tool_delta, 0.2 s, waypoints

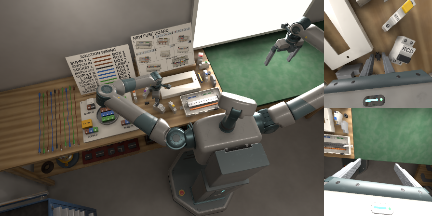R 647 1057 857, 0 100 0, 98 0 19, 128. L -75 1393 803, 0 100 0, -7 0 -100, 30. Base. Camera 1408, -3 88 47, 100 3 0

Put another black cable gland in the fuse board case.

R500499500 L500500500500500499470 B500499500
